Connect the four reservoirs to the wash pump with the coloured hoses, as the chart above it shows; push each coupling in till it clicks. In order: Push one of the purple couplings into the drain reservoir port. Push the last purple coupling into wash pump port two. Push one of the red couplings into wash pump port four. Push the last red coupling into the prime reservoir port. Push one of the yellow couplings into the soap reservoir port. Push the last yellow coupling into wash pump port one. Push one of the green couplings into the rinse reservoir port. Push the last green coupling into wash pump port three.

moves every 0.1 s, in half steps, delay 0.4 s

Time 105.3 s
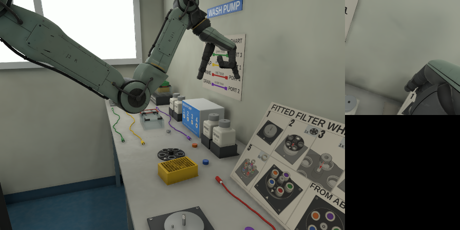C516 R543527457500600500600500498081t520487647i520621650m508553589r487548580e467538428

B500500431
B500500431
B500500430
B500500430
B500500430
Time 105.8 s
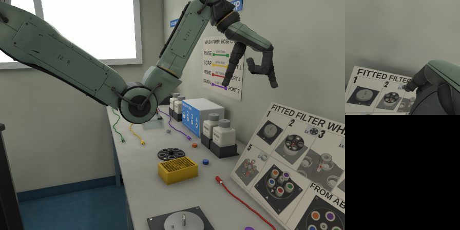C516 R556527408500600500596500471081t520487647i520621650m508553589r487548580e475538399

B500500430
B500500431
B500500432
B500500434
B500500436
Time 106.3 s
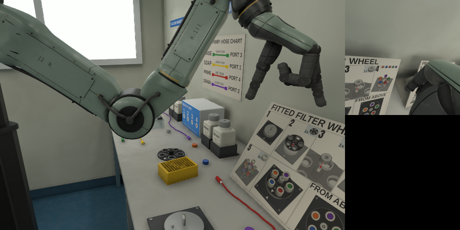C516 R556527360500600500584500446081t520487647i520621650m508553589r487548580e475538373

B500500438
B500500440
B500500442
B500500445
B500500448
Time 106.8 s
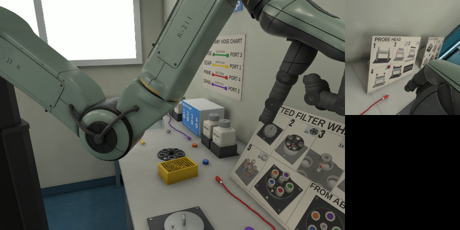C516 R545527320500600500570500428081t520487647i520621650m508553589r487548580e471538354

B500500452
B500500456
R501500502 B500500459
B500500463
B500500467
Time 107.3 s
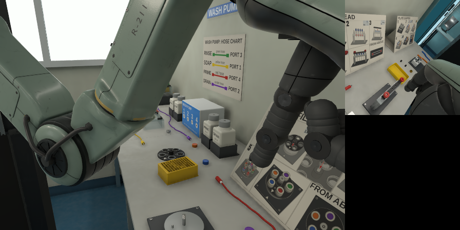C516 R526527284500600500552500414081t520487647i520621650m508553589r487548580e460538332

B500500472
B500500476
R501500502 B500500481
B500500485
R502500503 B500500490
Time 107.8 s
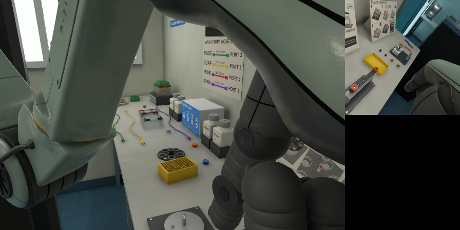C516 R512527266500600500540500408081t520487647i520621650m508553589r487548580e453538323

B500500495
B498500498
B492500498
R498498501 B484500497
B476500496
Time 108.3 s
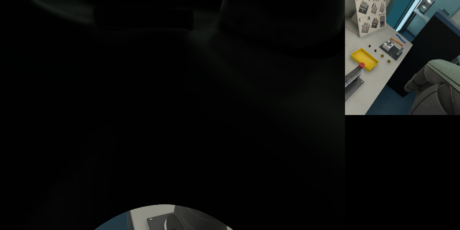C516 R505527259500600500535500406081t520487647i520621650m508553589r487548580e449538318

B468500493
B460500491
B454500490
B449500489
B445501487
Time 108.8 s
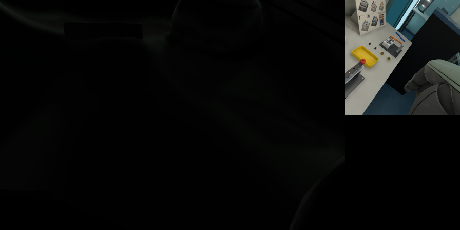C516 R501527265500600500534500406081t520487647i520621650m508553589r487548580e446538323

B442501486
B440501488
B439501488
B439501488
B440501488
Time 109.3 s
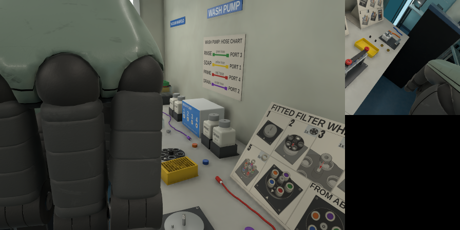C516 R485527288500600500529500404081t520487647i520621650m508553589r487548580e432538351

B443501489
B448500489
B453500491
B458500490
B465500491
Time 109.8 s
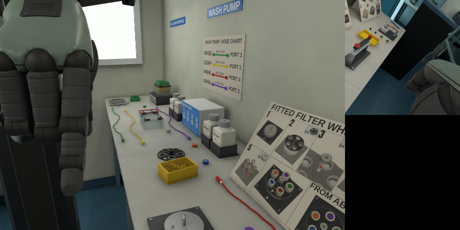C516 R469527315500600500524500403081t520487647i520621650m508553589r487548580e420538379

B472500494
B480500496
B489500497
B497500500
B500500504
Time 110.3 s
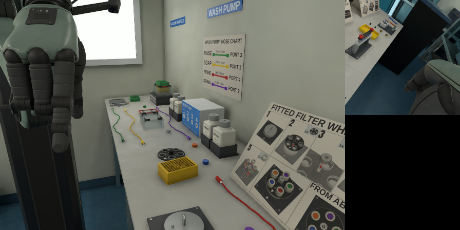C516 R460527333500600500521500402081t520487647i520621650m508553589r487548580e412538399

B501500510
B500500516
B500500522
R502498503 B500500527
R503500501 B500500532
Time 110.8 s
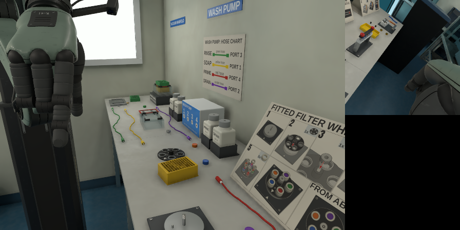C516 R460527335500600500522500402081t520487647i520621650m508553589r487548580e412538402

R502502499 B500500537
B500500542
B500500546
B500500550
B500500553
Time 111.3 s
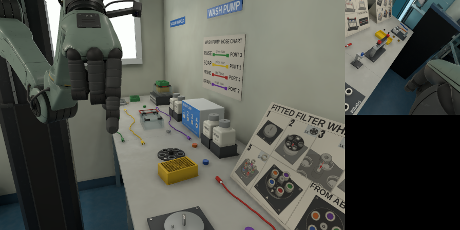C516 R476527348500600500533500405081t520487647i520621650m508553589r487548580e420538409

R501500502 B500500557
B500500560
B500500563
B500500565
B500500567
